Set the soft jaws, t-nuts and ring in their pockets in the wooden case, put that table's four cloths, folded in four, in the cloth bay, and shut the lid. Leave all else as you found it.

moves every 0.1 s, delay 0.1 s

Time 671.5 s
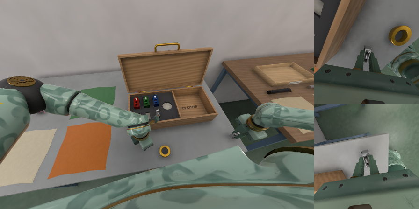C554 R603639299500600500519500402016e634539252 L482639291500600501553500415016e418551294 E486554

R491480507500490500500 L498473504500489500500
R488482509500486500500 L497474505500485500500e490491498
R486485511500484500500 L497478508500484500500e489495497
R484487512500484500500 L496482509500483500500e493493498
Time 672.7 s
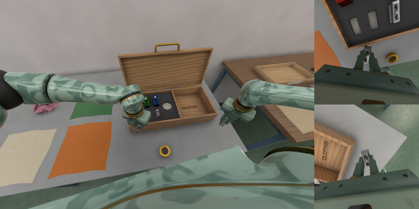C554 R583624312500600500574500433016e632540265 L476622306500600500594500467016e410544292 E486554

R476497509500484501500 L493498520501484500500
R476496509500484500500 L493499520501483500500
R475496509500484500500 L493500520500483500500
R474497509500484500500 L493502520500483500500
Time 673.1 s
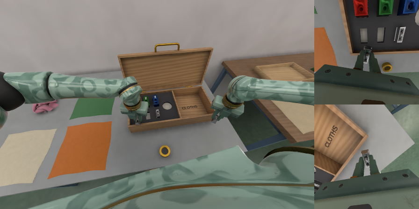C554 R572623316500600500588500453016e629543276 L473622315500600500600500491016e409545292 E486554

R476497509500484500500 L494505518500485500500
R477497509501484500500 L494508516501487500500
R479497508501485500500e487500522 L495510512501491500500
R481497507500487500500 L497511508501495500500
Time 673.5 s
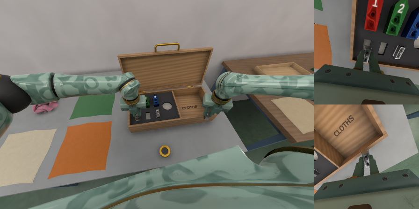C554 R561622321500600500597500477016e622544288 L471625323500600500599500513016e410548292 E486554

R484497506500490500500 L499510504
R487498504500492500500 L500508502500500500500
R492498502 L500504500
hold
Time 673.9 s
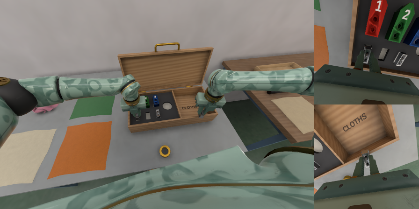C554 R556621323500600500599500488016e619544294 L470629325500600500599500514016e411550292 E486554

hold
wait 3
R500500499
hold
hold
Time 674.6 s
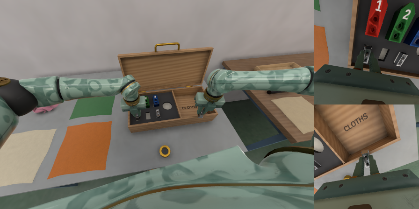C554 R556621323500600500599500488016e619544294 L470629325500600501599500514016e411550292 E486554

hold
L500500500
L500502500
L500504500
L500505500
L500505500
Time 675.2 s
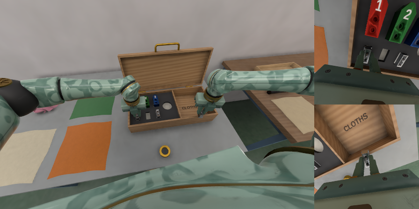C554 R556621323500600500599500488016e619545294 L470630325500600500599500514016e411551292 E486554

L500506499
L500505499
L500504499
L500502500
